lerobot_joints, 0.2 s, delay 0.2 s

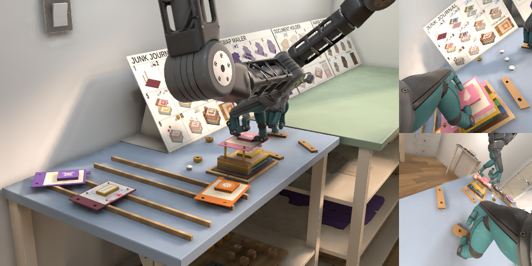R joints 11 58 -57 83 100 -57 -116, 271 -327 14, -1 0 -100, -42 91 1, 17, tips 17 24 106, 17 69 108, 7 44 74, -10 40 66. L joints -18 6 -72 96 -52 -85 92, 150 -69 74, 1 0 -100, -96 -28 0, 25, tips 16 -19 107, 16 -74 108, 6 -44 63, -10 -43 56. Torso joints 647. Base. Camera -704 787 496, 74 -60 -32, -63 -78 0
{"right_j1.pos": 10.7, "right_j2.pos": 57.9, "right_j3.pos": -57.2, "right_j4.pos": 83.2, "right_j5.pos": 99.7, "right_j6.pos": -57.3, "right_j7.pos": -116.2, "right_grip.pos": 18, "right_thumb_x.pos": 16.8, "right_thumb_y.pos": 24.4, "right_thumb_z.pos": 106.2, "right_index_x.pos": 17.0, "right_index_y.pos": 69.1, "right_index_z.pos": 107.7, "right_middle_x.pos": 6.5, "right_middle_y.pos": 43.7, "right_middle_z.pos": 73.9, "right_ring_x.pos": -9.9, "right_ring_y.pos": 40.0, "right_ring_z.pos": 66.1, "left_j1.pos": -17.6, "left_j2.pos": 5.9, "left_j3.pos": -72.3, "left_j4.pos": 96.1, "left_j5.pos": -52.3, "left_j6.pos": -85.4, "left_j7.pos": 92.4, "left_grip.pos": 26, "left_thumb_x.pos": 16.3, "left_thumb_y.pos": -19.3, "left_thumb_z.pos": 106.6, "left_index_x.pos": 16.4, "left_index_y.pos": -73.8, "left_index_z.pos": 107.6, "left_middle_x.pos": 6.3, "left_middle_y.pos": -44.4, "left_middle_z.pos": 62.9, "left_ring_x.pos": -10.0, "left_ring_y.pos": -42.6, "left_ring_z.pos": 55.7, "t1.pos": 647.3, "forward.pos": 0.0, "left.pos": 0.0, "turn_left.pos": 0.0}

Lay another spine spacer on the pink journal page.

{"right_j1.pos": 10.8, "right_j2.pos": 55.4, "right_j3.pos": -57.5, "right_j4.pos": 79.8, "right_j5.pos": 98.8, "right_j6.pos": -57.0, "right_j7.pos": -118.1, "right_grip.pos": 18, "right_thumb_x.pos": 17.2, "right_thumb_y.pos": 23.6, "right_thumb_z.pos": 106.4, "right_index_x.pos": 17.2, "right_index_y.pos": 69.6, "right_index_z.pos": 107.9, "right_middle_x.pos": 6.6, "right_middle_y.pos": 43.3, "right_middle_z.pos": 73.4, "right_ring_x.pos": -9.9, "right_ring_y.pos": 40.0, "right_ring_z.pos": 66.2, "left_j1.pos": -16.7, "left_j2.pos": 5.1, "left_j3.pos": -71.5, "left_j4.pos": 89.7, "left_j5.pos": -52.2, "left_j6.pos": -81.4, "left_j7.pos": 95.9, "left_grip.pos": 10, "left_thumb_x.pos": 17.0, "left_thumb_y.pos": -23.4, "left_thumb_z.pos": 105.9, "left_index_x.pos": 16.7, "left_index_y.pos": -68.7, "left_index_z.pos": 106.4, "left_middle_x.pos": 6.3, "left_middle_y.pos": -44.4, "left_middle_z.pos": 62.9, "left_ring_x.pos": -10.0, "left_ring_y.pos": -42.6, "left_ring_z.pos": 55.6, "t1.pos": 647.3, "forward.pos": 0.0, "left.pos": -0.2, "turn_left.pos": 0.0}
